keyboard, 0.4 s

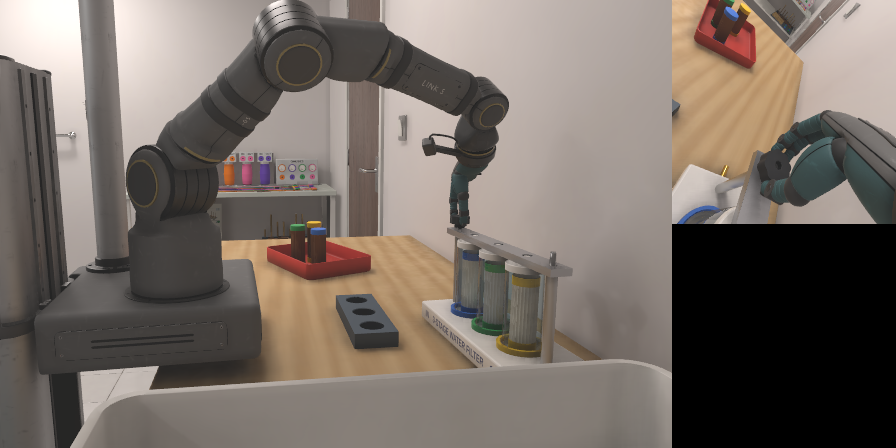R 217 142 944, 0 100 -1, 11 1 99, 27, tips 10 17 104, 21 57 106, 5 57 105. Base. Camera 328, 0 16 99, 100 0 0

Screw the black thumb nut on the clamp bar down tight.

> f2 e43 x15 thumb 1 0 0
